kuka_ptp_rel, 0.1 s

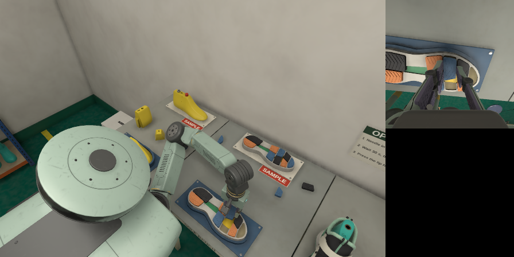R joints -32 108 55 128 53 104 66, 457 -187 68, 1 0 -100, 13 -99 0, 27. Torso joints 476. Base. Camera 56 -383 916, 52 50 -69, 67 -74 -3

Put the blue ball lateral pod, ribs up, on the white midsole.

PTP_REL {A1 -0.02, A2 -0.15, A3 0.19, A4 0.13, A5 0.22, A6 -0.09, A7 0.03}
GRIP(17.9)
